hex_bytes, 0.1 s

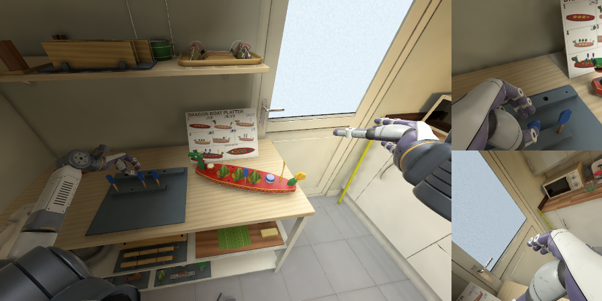R 299 184 316, -29 33 90, 95 -1 31, 96, tips 15 -12 123, 21 106 124, 4 106 125, -13 107 122, -28 104 102. L -404 522 524, 53 85 7, 14 -1 -99, 19, tips 15 -30 124, 24 -64 125, 6 -65 125, -10 -40 66, -21 -39 60. Base. Head 24 38. Camera 673, 0 62 79, 100 0 0

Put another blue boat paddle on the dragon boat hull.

8008008008008008000008008008008008008008008008008008008008008008007E37FE867800800800CBE800800800800800800800800800800800800800800800800800800800800
